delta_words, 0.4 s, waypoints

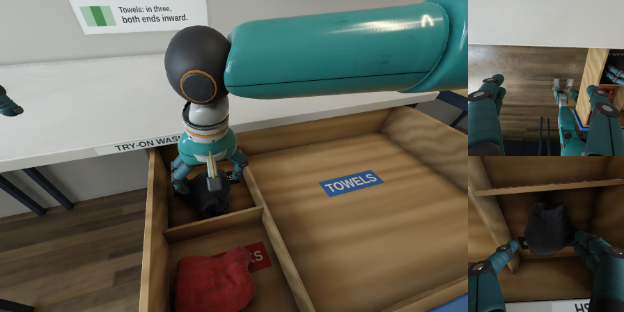R -47 294 247, -6 98 20, -97 -1 -25, 90, tips 0 -54 145, 12 53 146, -12 53 147. L -340 105 182, -1 100 0, 97 1 25, 126, tips 0 75 145, 12 -74 147, -12 -74 147. Base. Head -14 43. Camera 1046, 0 68 73, 100 0 0

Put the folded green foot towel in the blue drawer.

R right 7 up 51 near 8 ccw 1 tipleft 1 close 1t500500500i500500500m500501499 L right 0 tipaway 0t500501500i500500500m500500499 B500500500 E502499
